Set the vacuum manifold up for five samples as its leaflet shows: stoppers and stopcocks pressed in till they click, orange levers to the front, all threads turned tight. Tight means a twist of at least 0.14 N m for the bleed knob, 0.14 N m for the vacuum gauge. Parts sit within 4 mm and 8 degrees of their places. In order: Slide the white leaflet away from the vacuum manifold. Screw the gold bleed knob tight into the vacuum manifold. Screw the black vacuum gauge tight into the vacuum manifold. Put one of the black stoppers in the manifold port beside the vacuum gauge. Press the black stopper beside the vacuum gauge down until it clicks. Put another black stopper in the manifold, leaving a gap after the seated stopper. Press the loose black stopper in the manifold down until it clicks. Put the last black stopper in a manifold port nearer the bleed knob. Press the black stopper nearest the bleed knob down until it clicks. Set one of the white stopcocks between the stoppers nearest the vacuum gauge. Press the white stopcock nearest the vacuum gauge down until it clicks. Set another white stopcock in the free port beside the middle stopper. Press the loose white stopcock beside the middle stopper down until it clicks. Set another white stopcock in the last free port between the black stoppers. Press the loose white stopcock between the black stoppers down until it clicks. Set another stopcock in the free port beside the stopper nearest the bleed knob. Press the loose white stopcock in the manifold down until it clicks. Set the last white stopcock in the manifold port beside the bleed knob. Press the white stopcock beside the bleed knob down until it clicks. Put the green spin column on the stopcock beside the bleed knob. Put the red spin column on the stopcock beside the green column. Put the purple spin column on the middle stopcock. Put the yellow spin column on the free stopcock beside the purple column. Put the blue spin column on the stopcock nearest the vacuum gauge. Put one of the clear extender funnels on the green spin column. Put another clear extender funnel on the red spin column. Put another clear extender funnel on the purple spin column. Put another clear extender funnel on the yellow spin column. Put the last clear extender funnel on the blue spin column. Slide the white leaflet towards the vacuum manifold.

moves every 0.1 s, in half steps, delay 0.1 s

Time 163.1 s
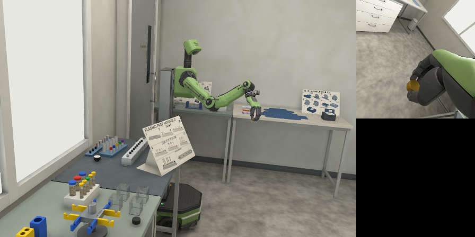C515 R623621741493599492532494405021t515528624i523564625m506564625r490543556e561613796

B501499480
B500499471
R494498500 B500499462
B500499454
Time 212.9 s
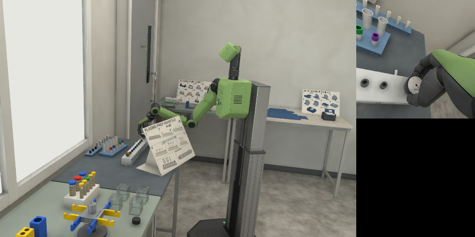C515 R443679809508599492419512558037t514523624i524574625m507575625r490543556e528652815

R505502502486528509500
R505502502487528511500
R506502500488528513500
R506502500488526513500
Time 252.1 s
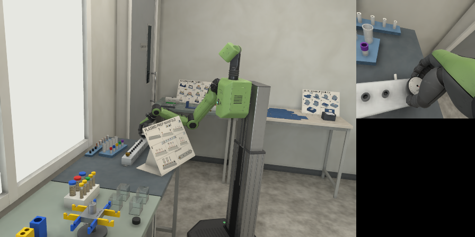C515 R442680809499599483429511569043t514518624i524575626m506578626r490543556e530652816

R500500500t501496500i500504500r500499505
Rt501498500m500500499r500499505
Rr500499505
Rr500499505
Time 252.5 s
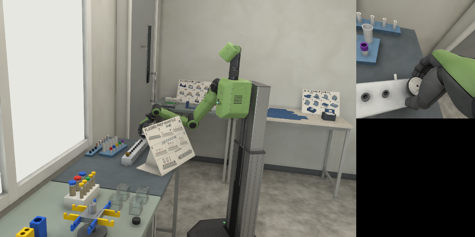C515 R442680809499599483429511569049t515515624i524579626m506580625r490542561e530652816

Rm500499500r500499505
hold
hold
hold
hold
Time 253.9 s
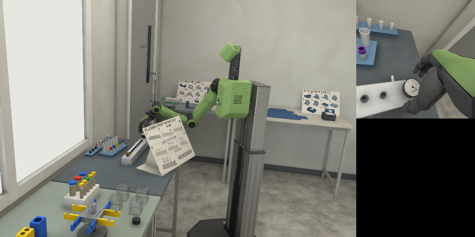C515 R443673810500599484431512572076t515501625i524593626m506593626r490541566e527650817

hold
hold
hold
Rm500499500
Rt500497500i497504500m499486497
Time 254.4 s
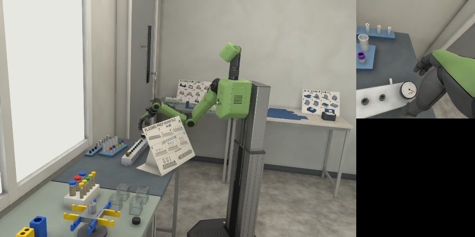C515 R443670810499599483432512573079t515500624i524594626m506594625r490541566e526650817

Rt500493500i494508500m499462482
Rt500490499i493510498m500455463
Rt500492499i494507498m501469458
Rt500495499m501486472
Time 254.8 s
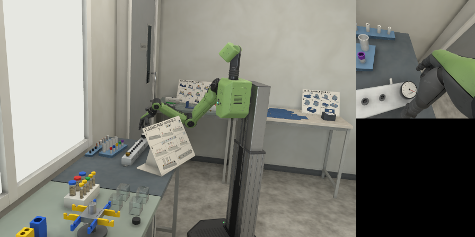C515 R443670810499599483432512573070t515490624i517602625m505547590r490541566e526650817

hold
Rm500498493
Rm500500495
R498488507500502500500t500512502i500492502
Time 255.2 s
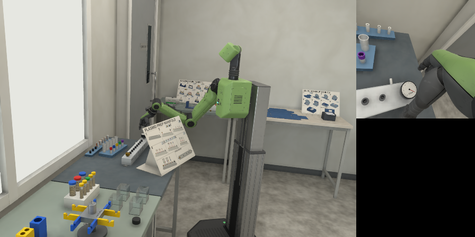C515 R443670810499599483432512573072t515488623i515606624m506543575r490541566e526650817

R493470520503506501500t500516502i500489502
R487452533505506502500t500514501i500488501
R484440542510502505500t500509500i500489500
R482430549515494507500t500509500i500490500
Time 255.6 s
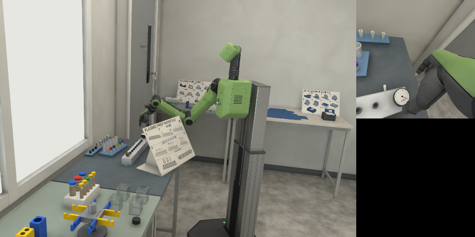C515 R440661816497599487434508575048t515504625i515591626m506544574r490541566e522646820

R481424552520488507500t500511500i500489500
R481424552520488507500t500510500i500489500
R482426554520490507500t500508500i500489500
R483428551515494507500t500508500i500495500
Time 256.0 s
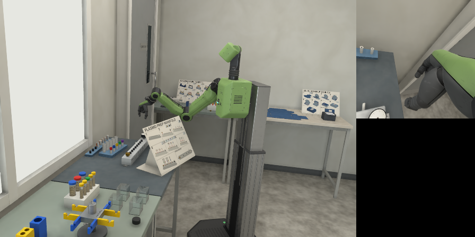C515 R436645828492600501429493570029t515516625i515577626m506544574r490541566e518639827

R484434547511500507500t500501500i500494500
R487452535506504504500t500503500
R496478517t500503499i500495499
Rt501512498i501489498m500500498r500500498
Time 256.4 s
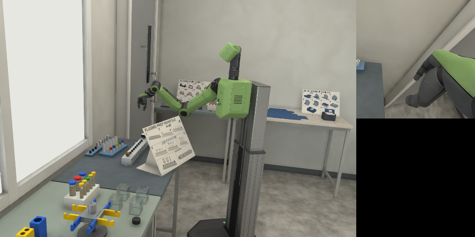C515 R433635835489599507429488570022t515520625i515572626m506544574r490541566e514633830

Rt500501500i499500500m501500500r500499500
Rm500500501
R500500500i499505501m500500501r500500501
Rt500498500 B501500500
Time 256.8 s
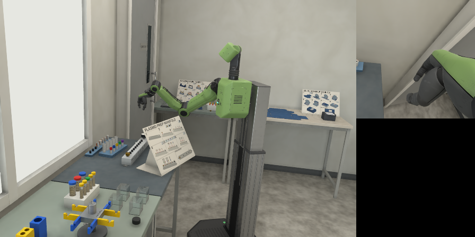C515 R433635835489599507429488570020t515522625i515571626m506543574r490540566e515633831

B508500506
B522500516
B538501527
R487506494 B550502536
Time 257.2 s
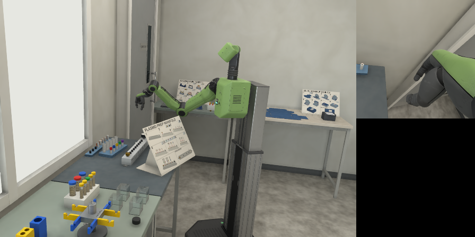C515 R423634827488599506427487567021t515522624i515571626m506544574r490540566e503633825

B556502540
R496502495 B556502539
B552502536
R506496501500500500500 B542501530
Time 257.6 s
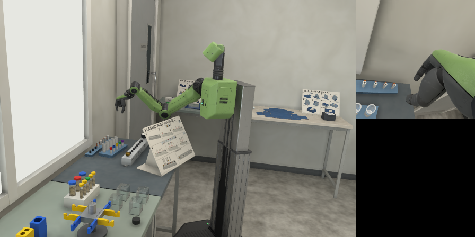C515 R392635797488599505419488557021t515522624i515571626m506544574r490540566e473633806

R504498501 B528501519
B513500509
R509494507
hold
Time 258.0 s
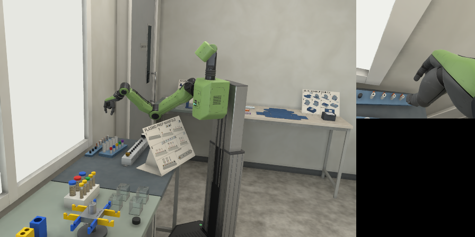C515 R383636788489599505417488555021t515522624i515571626m506544574r490540566e464633800

hold
hold
hold
hold
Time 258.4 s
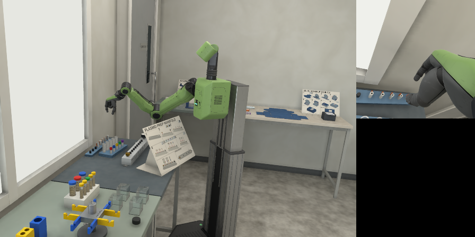C515 R383635788489599505417488555021t515522624i515571626m506544574r490540566e464633800

hold
R490516479500490500500
R476536455500478500500
R465554435500470500500
